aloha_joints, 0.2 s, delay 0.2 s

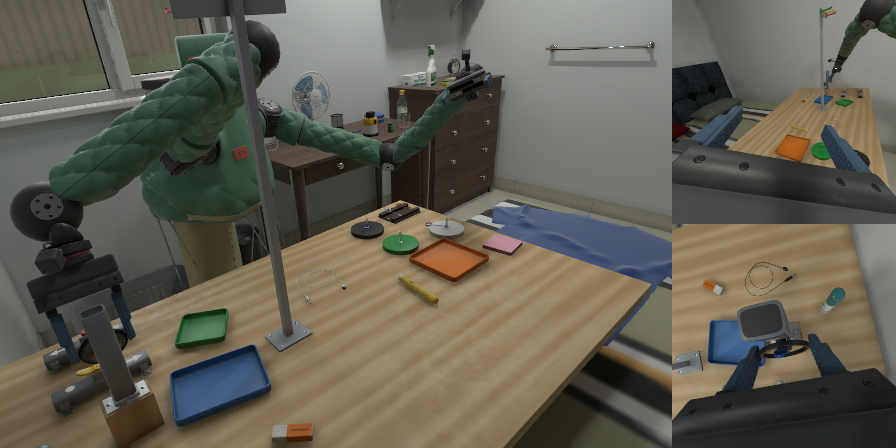R joints 123 13 103 100 -92 -63 91, 527 -903 163, 40 -20 -90, -45 -89 0, 66. L joints 63 23 -25 86 112 -69 117, 892 67 368, 6 -100 -7, -92 -2 -39, 110. Torso joints 506. Base. Camera 1073 -1185 555, -40 81 -42, 91 41 -8
[1.102, 0.408, -0.442, 1.505, 1.947, -1.212, 2.050, 1.00, 2.155, 0.226, 1.793, 1.752, -1.598, -1.103, 1.594, 0.60, 0.506, 0.000, 0.000, 0.000]

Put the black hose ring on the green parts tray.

[1.103, 0.409, -0.441, 1.508, 1.948, -1.212, 2.052, 1.00, 2.107, 0.194, 1.707, 1.692, -1.904, -1.265, 1.771, 0.57, 0.505, 0.000, 0.000, 0.000]
